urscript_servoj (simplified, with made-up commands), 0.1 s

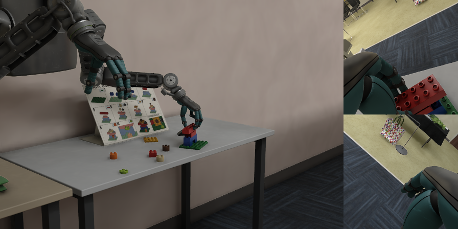R joints 44 47 -22 113 46 -96 31, 563 -298 1137, 0 0 -100, 100 0 0, 96, tips 15 -12 123, 21 106 124, 4 106 125, -13 107 122. L joints -42 32 48 98 70 -52 -31, 266 652 828, 2 -2 -100, -99 -16 -2, 26, tips 15 -25 124, 24 -66 126, 6 -66 125, -10 -42 56. Torso joints 402. Base. Camera 1265 -1163 1308, -51 84 -20, 86 52 0
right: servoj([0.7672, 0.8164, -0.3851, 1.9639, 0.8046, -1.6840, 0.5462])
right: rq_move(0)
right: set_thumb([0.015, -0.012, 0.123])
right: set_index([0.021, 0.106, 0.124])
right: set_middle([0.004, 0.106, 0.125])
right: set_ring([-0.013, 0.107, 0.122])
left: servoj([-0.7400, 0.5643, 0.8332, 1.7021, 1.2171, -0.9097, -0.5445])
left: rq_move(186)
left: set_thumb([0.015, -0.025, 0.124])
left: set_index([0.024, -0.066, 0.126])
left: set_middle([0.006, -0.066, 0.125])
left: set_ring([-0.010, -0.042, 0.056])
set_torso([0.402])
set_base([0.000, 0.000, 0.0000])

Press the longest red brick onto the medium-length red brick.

right: servoj([0.7674, 0.8177, -0.3841, 1.9636, 0.8056, -1.6844, 0.5449])
left: servoj([-0.7366, 0.5572, 0.8226, 1.6961, 1.2137, -0.9002, -0.5513])
left: rq_move(227)
left: set_thumb([0.018, -0.055, 0.114])
left: set_index([0.022, -0.050, 0.121])
left: set_middle([0.006, -0.052, 0.120])
left: set_ring([-0.010, -0.043, 0.056])
set_base([0.000, 0.000, 0.0001])
